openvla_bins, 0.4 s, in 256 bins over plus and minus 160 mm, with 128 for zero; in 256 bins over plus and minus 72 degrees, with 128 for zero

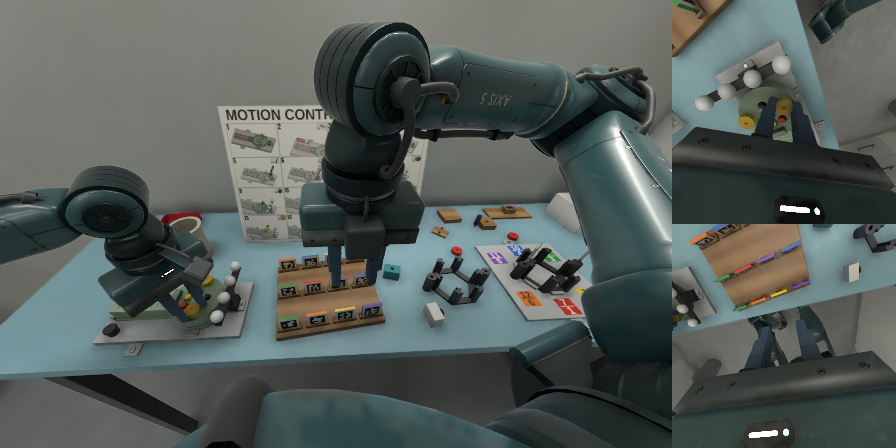R 22 63 291, 0 77 64, 100 -3 4, 33. L -239 136 377, 0 77 64, -58 52 -63, 21. Base. Head -19 40. Camera 412, 0 -76 -64

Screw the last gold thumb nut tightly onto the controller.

128 128 128 128 128 128 77 128 128 128 128 138 137 29 128 128 128 128 128
